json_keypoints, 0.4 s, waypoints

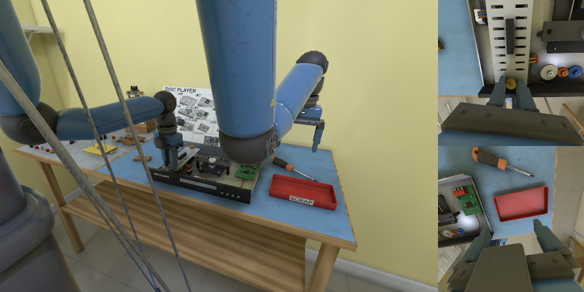R 445 -331 180, 0 0 -100, 0 -100 0, 94. L 369 81 63, 0 0 -100, -19 -98 0, 25. Base. Camera -161 -307 436, 85 32 -43, 36 -93 1
{"right": {"points": [444.3, -331.2, 300.0, 444.5, -274.3, 179.9, 444.5, -388.3, 180.0]}, "left": {"points": [369.1, 81.0, 183.3, 364.3, 59.4, 63.2, 373.0, 103.6, 63.4]}, "base": [0.0, 0.0, 0.000]}

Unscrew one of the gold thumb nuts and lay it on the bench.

{"right": {"points": [444.3, -331.2, 299.9, 444.6, -274.3, 179.9, 444.6, -388.3, 180.0]}, "left": {"points": [369.7, 80.9, 183.0, 368.4, 63.9, 62.9, 369.9, 98.9, 63.0]}, "base": [-0.1, 0.0, 0.000]}
